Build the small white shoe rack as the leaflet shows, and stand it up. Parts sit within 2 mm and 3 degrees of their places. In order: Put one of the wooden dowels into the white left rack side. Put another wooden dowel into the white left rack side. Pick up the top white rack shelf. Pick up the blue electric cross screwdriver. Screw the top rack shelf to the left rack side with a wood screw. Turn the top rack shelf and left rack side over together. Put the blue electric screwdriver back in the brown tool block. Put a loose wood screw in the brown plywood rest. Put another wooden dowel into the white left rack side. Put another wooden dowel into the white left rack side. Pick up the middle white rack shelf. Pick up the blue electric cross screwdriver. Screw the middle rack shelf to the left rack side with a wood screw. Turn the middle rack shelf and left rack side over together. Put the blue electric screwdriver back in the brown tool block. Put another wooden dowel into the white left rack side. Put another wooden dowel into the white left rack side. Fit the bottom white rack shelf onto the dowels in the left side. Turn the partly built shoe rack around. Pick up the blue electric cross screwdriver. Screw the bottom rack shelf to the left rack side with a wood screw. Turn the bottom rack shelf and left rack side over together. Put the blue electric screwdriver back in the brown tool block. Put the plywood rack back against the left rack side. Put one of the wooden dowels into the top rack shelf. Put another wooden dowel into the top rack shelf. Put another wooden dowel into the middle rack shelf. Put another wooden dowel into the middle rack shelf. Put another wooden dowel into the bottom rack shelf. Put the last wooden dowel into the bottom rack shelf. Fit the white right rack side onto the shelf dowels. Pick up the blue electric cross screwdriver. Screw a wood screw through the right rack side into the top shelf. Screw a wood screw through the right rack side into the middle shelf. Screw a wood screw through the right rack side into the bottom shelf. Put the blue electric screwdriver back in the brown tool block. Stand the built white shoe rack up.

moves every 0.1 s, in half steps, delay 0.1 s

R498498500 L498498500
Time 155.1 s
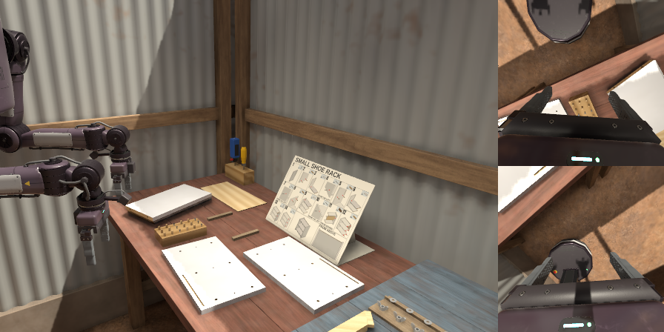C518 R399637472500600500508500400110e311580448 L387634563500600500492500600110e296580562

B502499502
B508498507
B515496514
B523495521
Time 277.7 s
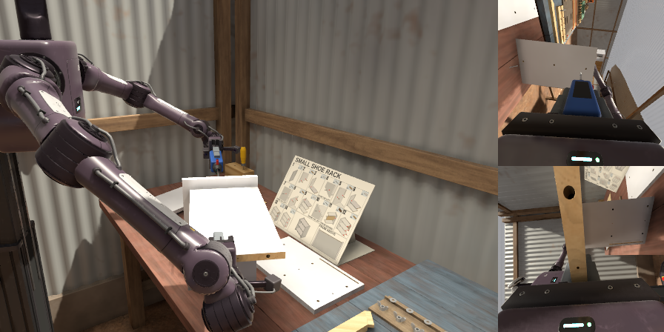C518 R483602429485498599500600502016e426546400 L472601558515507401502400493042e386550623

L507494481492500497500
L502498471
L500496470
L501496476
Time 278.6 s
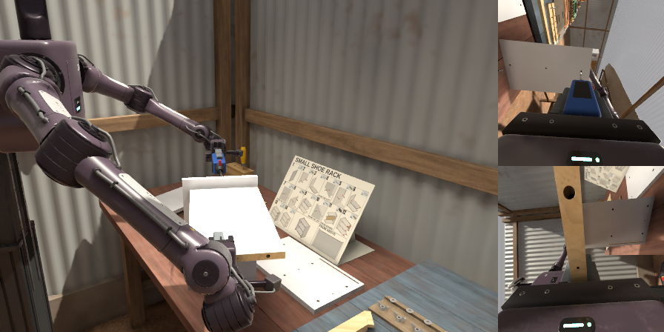C518 R483602429485498599500600502016e426546399 L475600550515502401500400498042e388555619

hold
hold
hold
hold
hold
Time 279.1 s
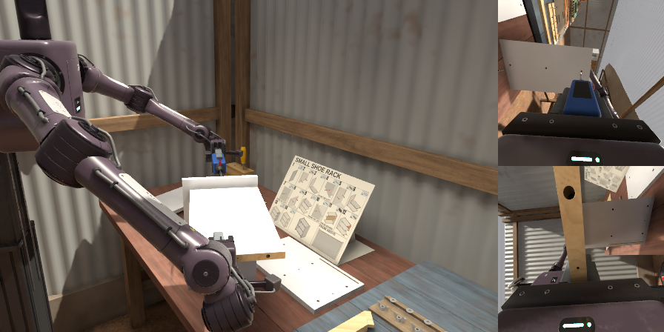C518 R483602429485498599500600502016e426546400 L475600550515502401500400498042e388555619

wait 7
L495496497
L497496492498500498500
L497496490
L497496490
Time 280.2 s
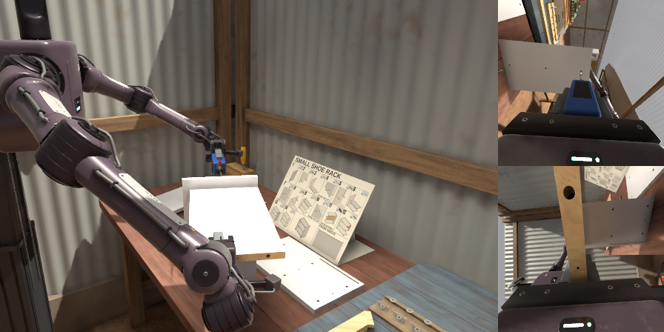C518 R483602429485498599500600502016e426546400 L475600549515501401500400499042e388555619

L497496490
L499496490
L499496490
L497498490498500500500
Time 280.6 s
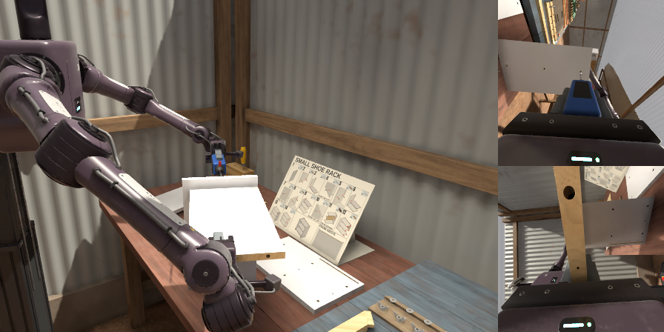C518 R483602429485498599500600502016e426546400 L475600547515501401500400499042e389556618

L497498490
L499496492
L499496490
L497496490
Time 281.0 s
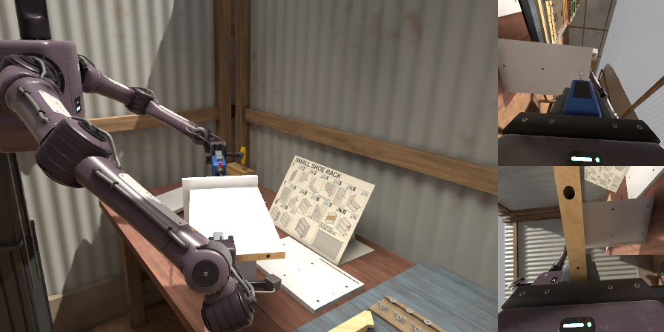C518 R483602429485498599500600502016e426546400 L475600544515500401500400500042e389556618

L497496490
L499496492
L499498490
L499498490
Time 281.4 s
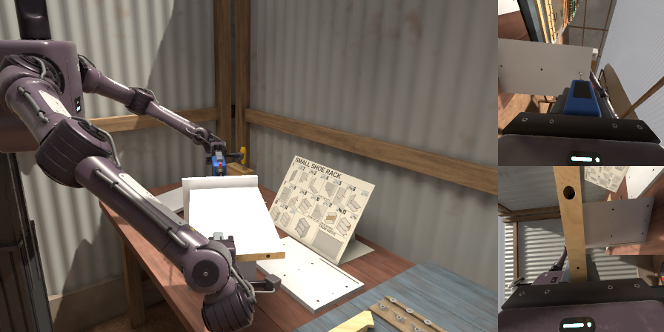C518 R483602429485498599500600502016e426546400 L476600542515500401500400500042e390557617

L497496490
L497496492
L497496492
hold
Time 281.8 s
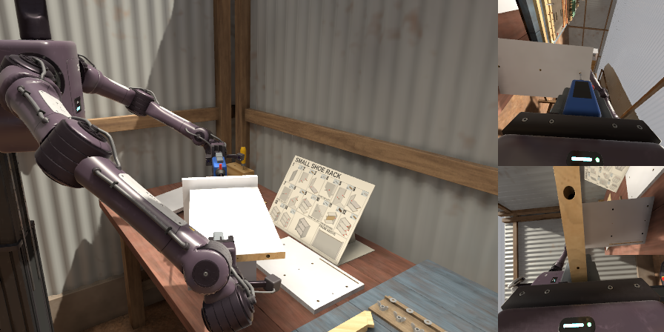C518 R483602429485498599500600502016e426546400 L476600539515501401500400499042e390558616

hold
hold
hold
L497498494
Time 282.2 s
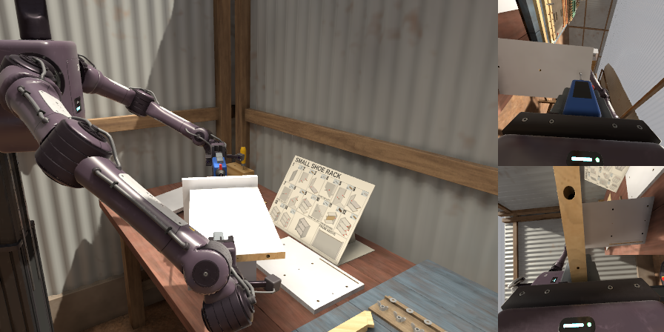C518 R483602429485498599500600502016e426546400 L476600539515501401500400499042e390557616

L500498484
L501496476
L500496470
R496498513 L499496466
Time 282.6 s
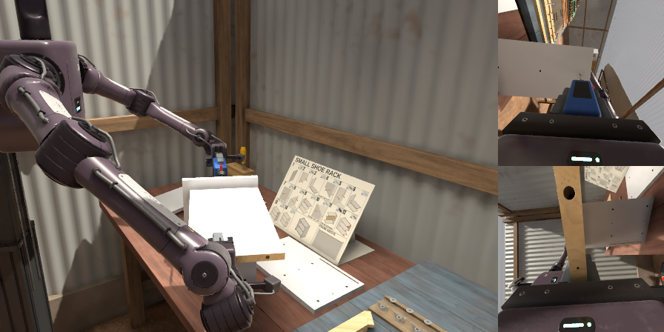C518 R483602428485498599500600502016e426546400 L477601538515501401500400499042e391558616

L497494464
L497494462
L495494462
L495494464
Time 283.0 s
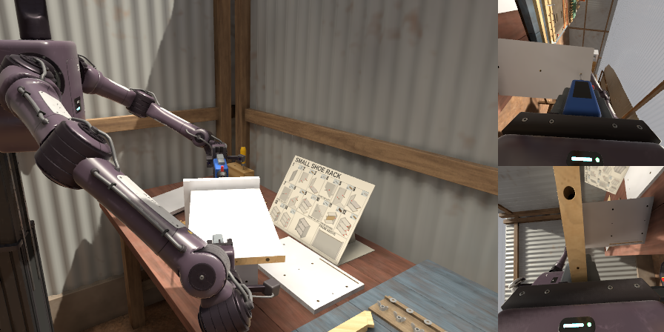C518 R483602426487498599500600502016e426547400 L477601536516501401500400499042e392558615

hold
L493494467
hold
L493494467
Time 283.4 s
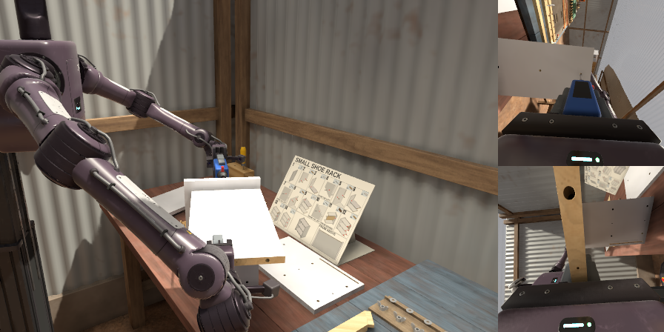C518 R483602426487498599500600502016e426547400 L478601535517501401501400499042e392559615

hold
L493494467
L493494467
L493494467
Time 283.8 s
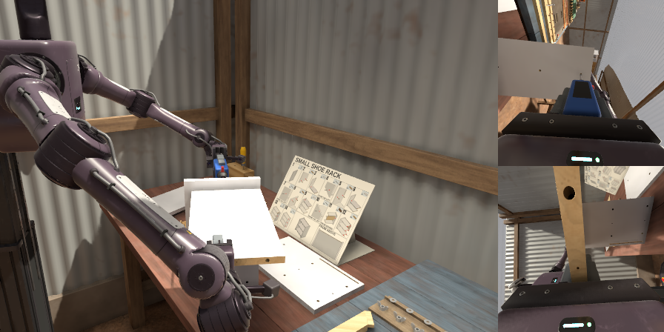C518 R483602426487498599500600502016e426547400 L478601535517501401501400499042e392559614

L493494467
L495494466
L495494466
L493494467
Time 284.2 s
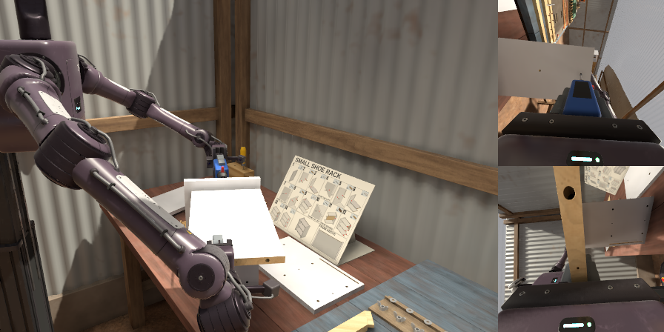C518 R483602426487498599500600502016e426547400 L478601534516501401501400499042e392559614

L493494465
hold
hold
hold
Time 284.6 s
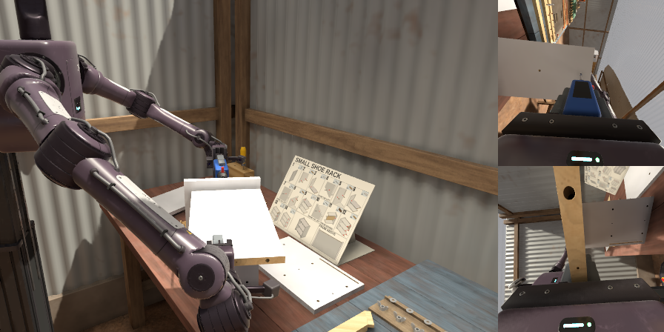C518 R483602426487498599500600502016e426547400 L478601534517501401501400499042e392559614

L495494464
hold
hold
L493494467
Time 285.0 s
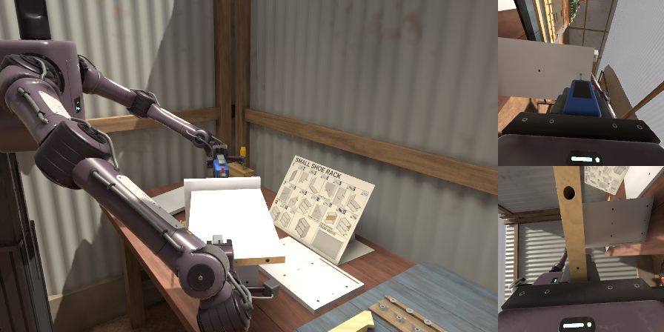C518 R483602426487498599500600502016e426547400 L478601533516501401501400499042e392559614

L493494465
hold
L495494464
hold
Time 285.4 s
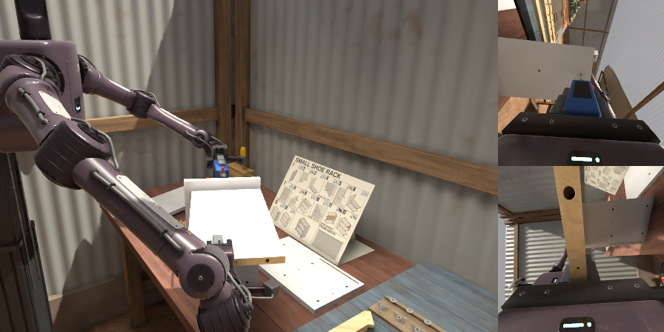C518 R483602426487498599500600502016e426547400 L478601533517501401501400499042e392559614

hold
L493494465
hold
hold
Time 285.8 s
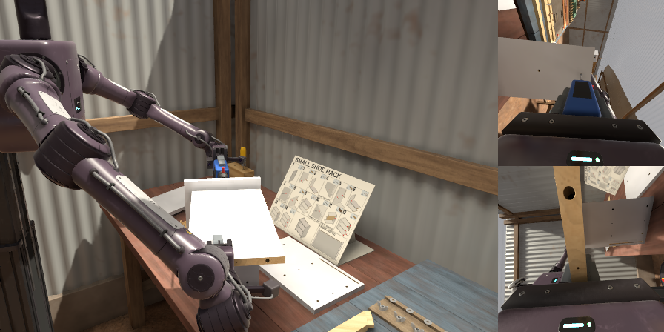C518 R483602426487498599500600502016e426547399 L478601532517501401501400500042e392559614

hold
L493494467
L493494465
hold
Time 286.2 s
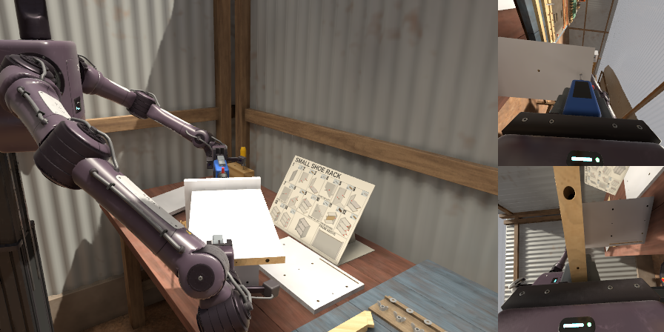C518 R483602426487498599500600502016e426547399 L478601532517501401501400500042e392559614

hold
hold
L493494467
hold
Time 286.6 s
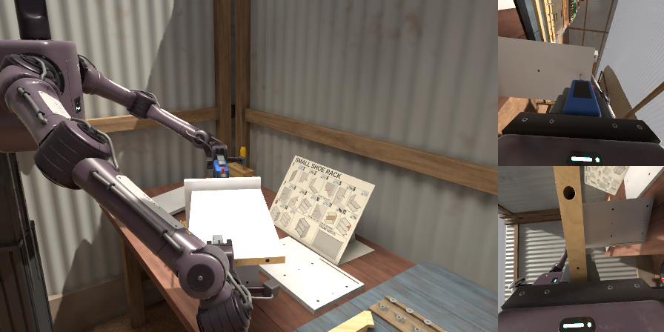C518 R483602426487498599500600502016e426547399 L478601532517501401502400500042e392560613

L493494467
hold
L493494467
L493494467
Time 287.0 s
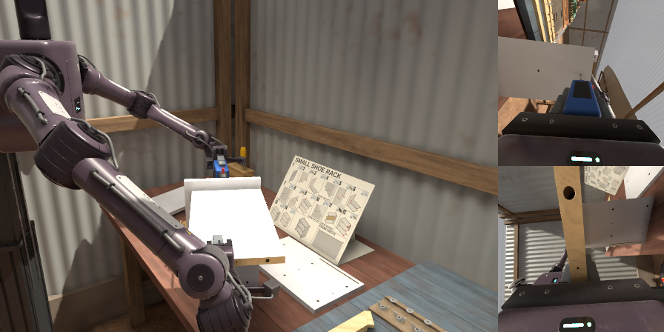C518 R483602426487498599500600502016e426547399 L478601532517501401502400500042e393560613

L493494467
L493494467
hold
L493494467
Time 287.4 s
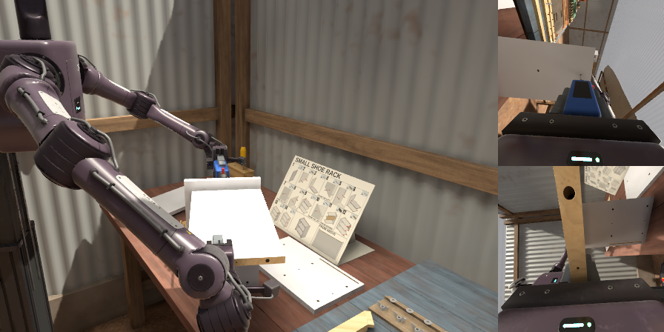C518 R483602426487498599500600502016e426547399 L478601531517501401502400500042e393560613

hold
L493492467
L493492467
L493494467
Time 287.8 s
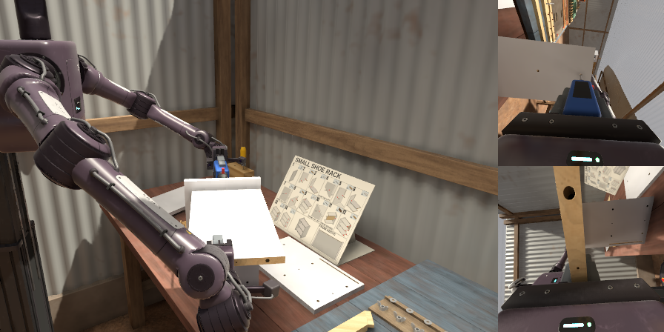C518 R483602426487498599500600502016e426547399 L478601531517501401502400500042e393560613

L493494467
hold
L493492467
hold
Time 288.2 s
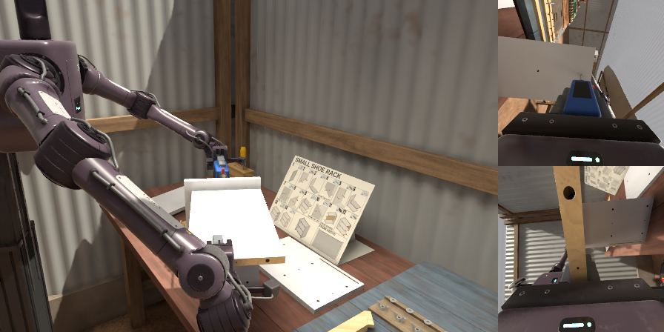C518 R483602426487498599500600502016e426547399 L478601531517501401502400500042e393560613

L493494467
L493494467
hold
L493492467
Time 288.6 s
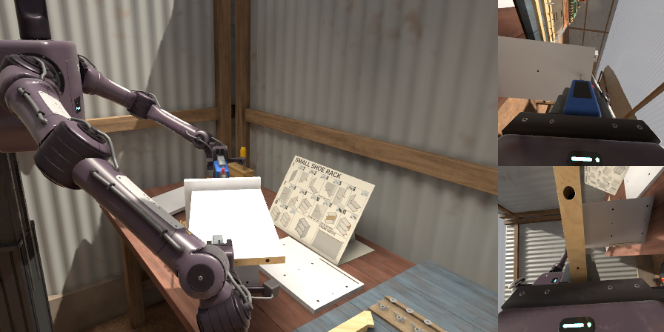C518 R483602426487498599500600502016e426547399 L478601530517501401502400500042e393560613

L493494465
hold
hold
L493492467
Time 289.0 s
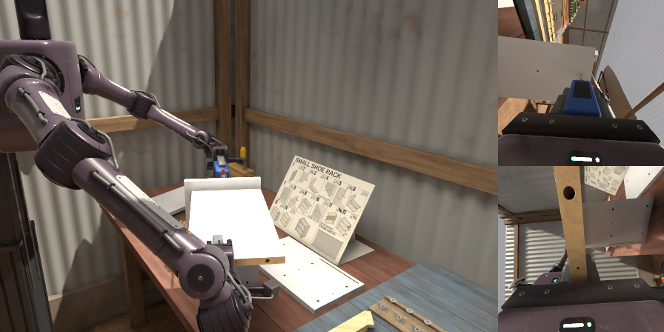C518 R483602426487498599500600502016e426547399 L478601530517500401502400500042e393560613

hold
hold
hold
hold
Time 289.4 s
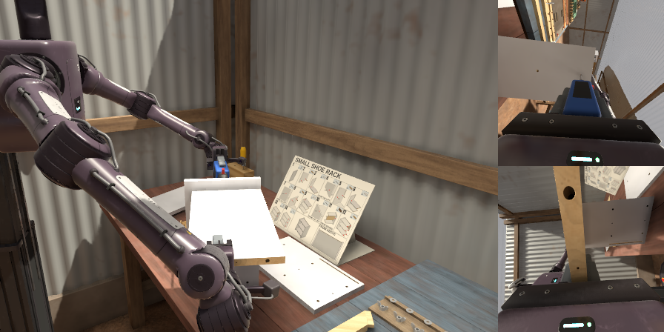C518 R483602426487498599500600502016e426547399 L478601530517501401503400500042e393560613

hold
hold
L493494467
hold
hold
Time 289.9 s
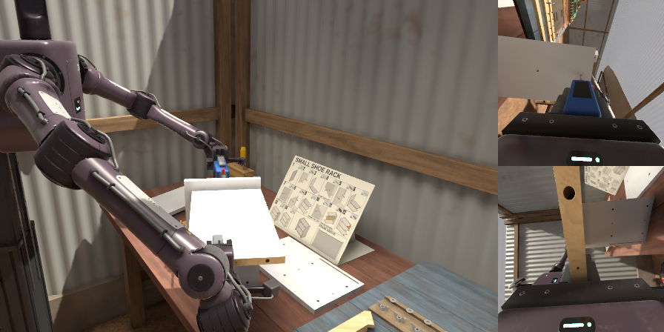C518 R483602426487498599500600502016e426547399 L478601530517501401502400500042e393560613

hold
hold
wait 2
L491492481
L489492493
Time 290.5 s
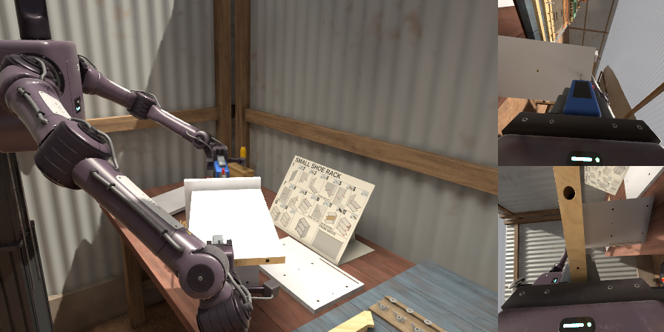C518 R483602426487498599500600502016e426547399 L478601530517501401502400500042e393560613

L489492506
L488494518
L489494526
L491494536
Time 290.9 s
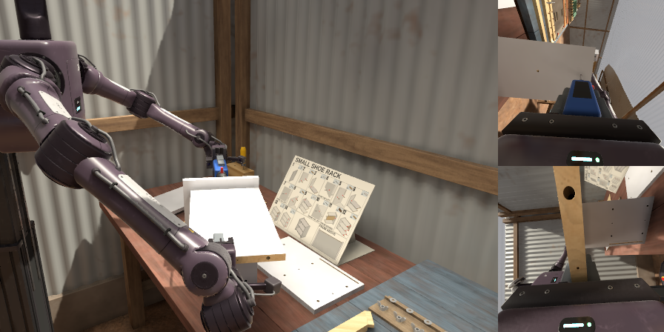C518 R483602429485498599500600502016e426546400 L477601533515501401500400499042e392558615

L501488552
L512482561
L545458548
L573434532
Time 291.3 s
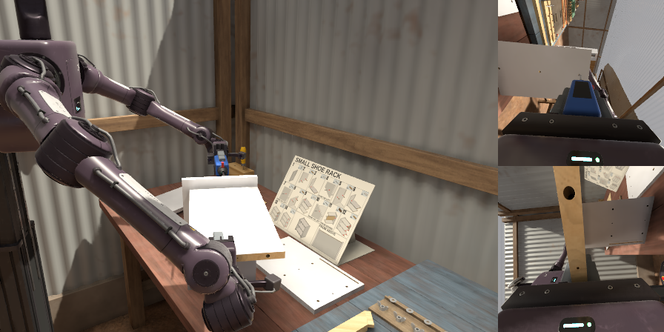C518 R483602429485498599500600502016e426546400 L479598544515500401500400500042e393555615

L584422521
L577426520
L563438518
R495496505 L549448515
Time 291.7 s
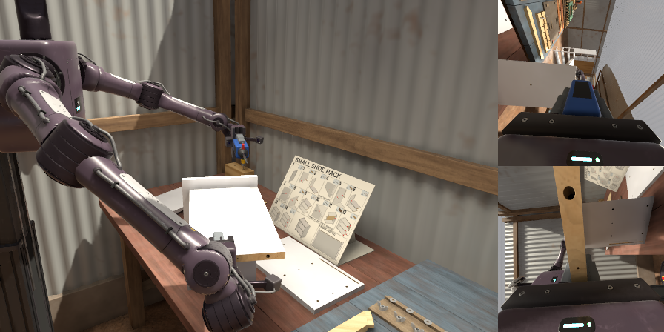C518 R483602429484498599500600502016e426546400 L496584549515500401500400500042e404549609

R494488513493498495500 L534460511
R491478523489498495500 L521472509
R492462542483498494500 L509486505
R492446558477496493500
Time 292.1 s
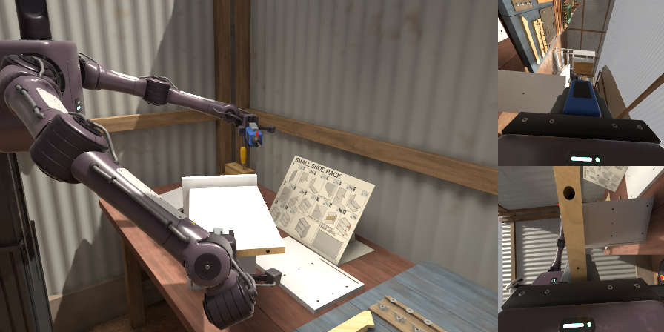C518 R483600432484501599500600499016e425542397 L505576551515501401500400500042e411545601

R504442560473490492500
R518446554475488491500
R533452546476486489500
R538458539476486489500
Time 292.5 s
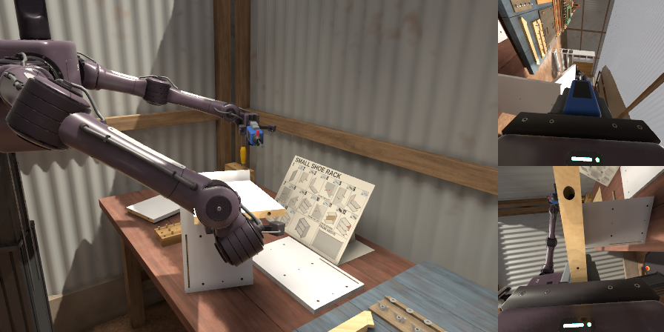C518 R484588446474522594506598479016e426524395 L505576552515500401500400500042e412545600

R535462536478486489500
R529466532478488487500
R519468534478486487500
R509472539478486485500
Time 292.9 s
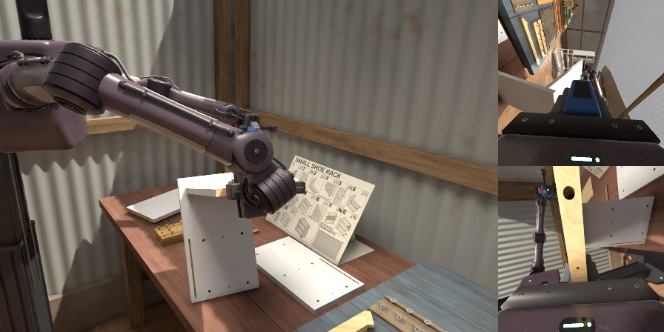C518 R491581453463539584515592465016e435512405 L506576551515500401500400500042e412545600

R495476551478488485500
R482480559475490483500e510458527
R469486569477496483500e497476510
R458490576477498483500e490498487
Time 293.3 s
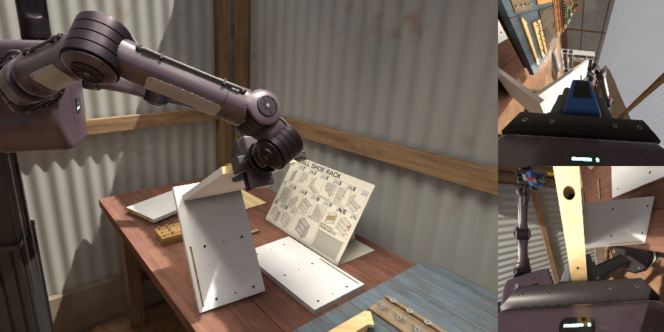C518 R490577463459554573526584453016e436504410 L506576551515500401500400500042e412545600

R454496579480500485500e491520481
R454502577482500484500e496526486
R452506577486500488500
R451506582488498489500
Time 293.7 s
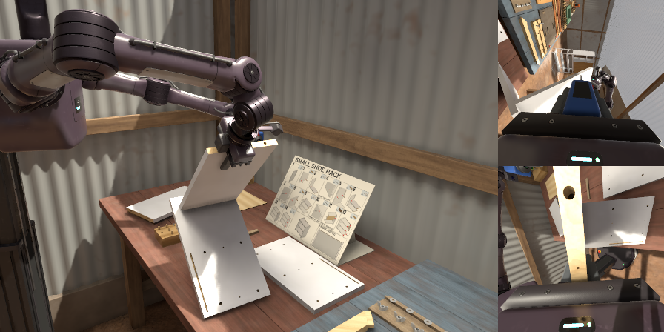C518 R480577482468575557536566434016e433505406 L505576552515500401500400500042e412545600

R449508584490496489500
R449510586491496491500
R451512585493498491500
R451512585493498491500e531494552
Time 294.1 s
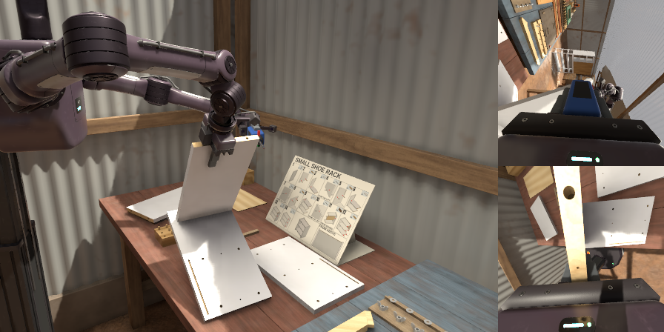C518 R470582499475587543542549424016e438505413 L506576551515500401500400500042e412545601

R451508585491498491500e534486568
R451502585488498489500e533484580
R451500582484498486500e531482595
R452498579482498484500e527482605
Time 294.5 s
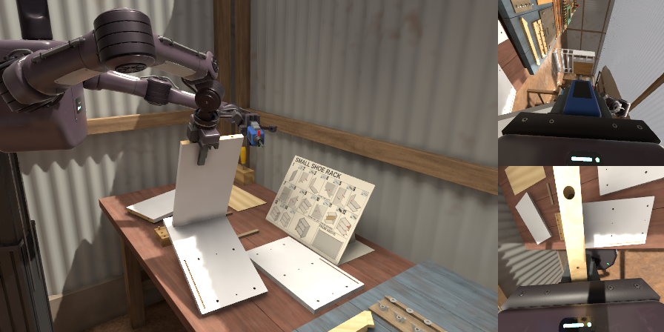C518 R460586517482594530546535418016e446500431 L506576552515500401500400500042e412545601

R456500573484498484500e517482609
R461500566484498486500e507480606
R467500553486500488500e499486597
R474498542486500488500e494490586
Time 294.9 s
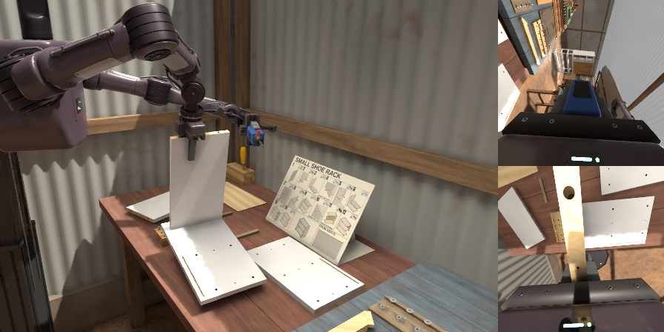C518 R452588532489598516549519415016e448497449 L506576552515500401500400500042e412545601

R477498538486500486500e489490584
R477496536486498486500e483490585
R478494531488498488500e480490575
R481494523488500489500e480492561
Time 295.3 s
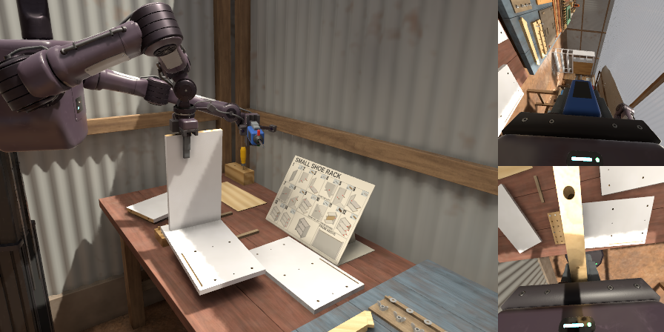C518 R447590541496600505549507413016e446496467 L506576552515500401500400500042e412544601

R489492510e485494540
R497490496
L493494493
hold
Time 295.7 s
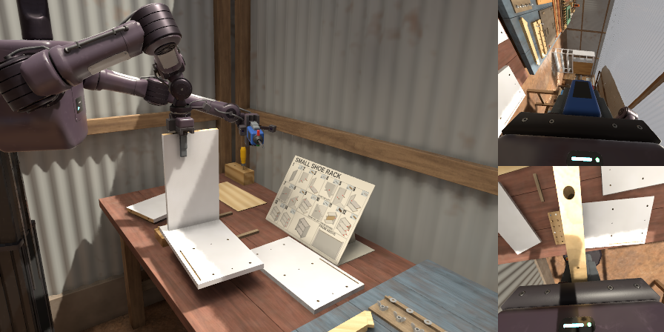C518 R444590545498600503549503413016e445496472 L506576552515500401500400500042e411545601

hold
hold
hold
L491494495
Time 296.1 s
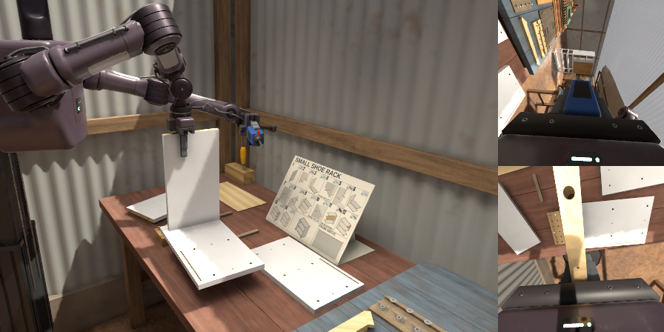C518 R444590545498600502549503413016e445496473 L506576552515500401500400500042e411545601

L489494491
hold
hold
hold
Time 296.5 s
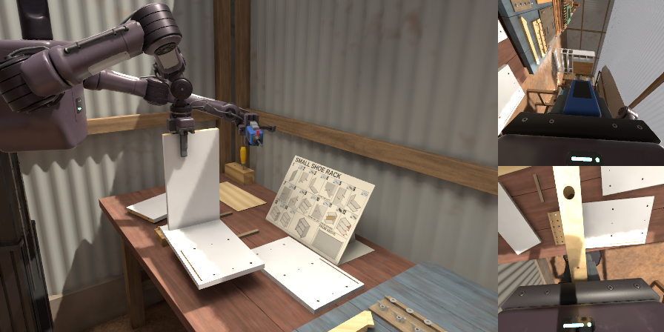C518 R444590545498600502549503413016e445496473 L505576551515500401500400500042e411545602

R488474471497486492500 L476494487514500500500
R478458446497474490500 L456494474529500502500
R477448433495470491500 L441496468539500505500
R476450429493468493500 L437504464545500506500
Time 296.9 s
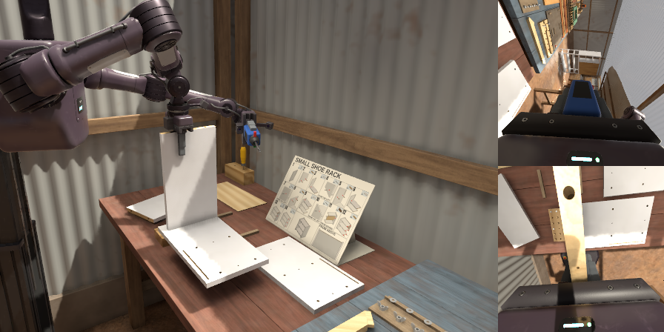C518 R442586539500600504561503421016e445491463 L500576549515514402502401486042e404538613

R481452432495468495500e486462454 L437508468551500507500
R485454435499468492500e481462448 L439510470554502509500
R487454437499468490500e480466444 L440508474554502509500
R485452435499468490500e476470443 L438508472554500509500
